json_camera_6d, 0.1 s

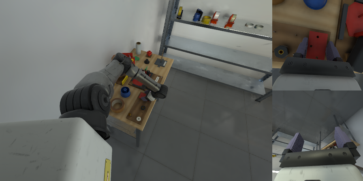R 447 380 176, 6 50 87, -97 23 -7, 94. L 71 43 892, -59 20 78, 44 -73 52, 55. Base. Head 86 54. Camera 787, 0 -58 -81
{"right": {"position": [0.447, 0.380, 0.176], "rotation": [0.237, 0.835, -0.497, -0.970, 0.235, -0.068], "gripper": 0.094}, "left": {"position": [0.071, 0.043, 0.892], "rotation": [-0.680, -0.648, -0.343, 0.436, -0.733, 0.521], "gripper": 0.055}, "base": [0.000, 0.000, 0.000], "head": [1.500, 0.949]}

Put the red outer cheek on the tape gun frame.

{"right": {"position": [0.447, 0.380, 0.176], "rotation": [0.237, 0.835, -0.497, -0.970, 0.235, -0.068], "gripper": 0.094}, "left": {"position": [0.072, 0.033, 0.883], "rotation": [-0.682, -0.643, -0.347, 0.428, -0.737, 0.524], "gripper": 0.045}, "base": [0.000, 0.000, 0.000], "head": [1.499, 0.949]}
